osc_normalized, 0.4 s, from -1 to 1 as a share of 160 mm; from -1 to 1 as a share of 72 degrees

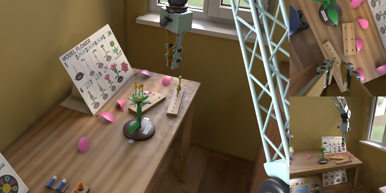R 552 -671 228, 0 2 -100, 84 -54 -1, 20. Base. Camera 181 591 943, 31 -77 -57, -93 -38 1

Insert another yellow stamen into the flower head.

[-0.059, -0.167, -0.418, 0.006, 0.001, -0.079, 0.77, 0.000, 0.000, 0.000]
